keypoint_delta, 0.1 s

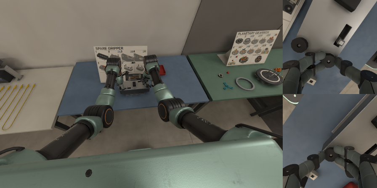R 52 636 494, 0 100 0, -78 0 62, 15, tips 0 -16 144, 12 15 146, -12 16 146. L -157 637 472, 0 100 0, 56 0 -83, 15, tips 0 16 144, 12 -16 146, -12 -16 146. Base. Camera 1530, 0 84 54, 100 0 0

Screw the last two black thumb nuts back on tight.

R499499500480500504519500497t500523489i500482493m500481493 L498499500483500509517500492t500477488i500518492m500517493 B500500500
